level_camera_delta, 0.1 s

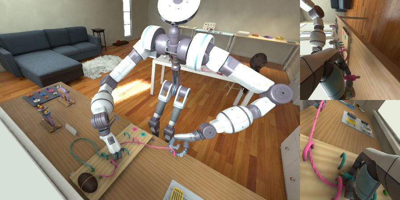R -177 790 500, -7 99 11, 61 13 -78, 5, tips 24 38 133, 27 74 136, 9 54 93. L 186 756 485, -47 57 -68, 83 1 -56, 3, tips 23 -40 134, 27 -72 136, 9 -55 82. Base. Camera 813, 3 59 81, 100 -5 0

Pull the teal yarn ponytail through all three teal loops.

R500502500500500500501t500498500i500496500m500500500 L500500500500500500497t500496499i500503499m500500500 B500500500
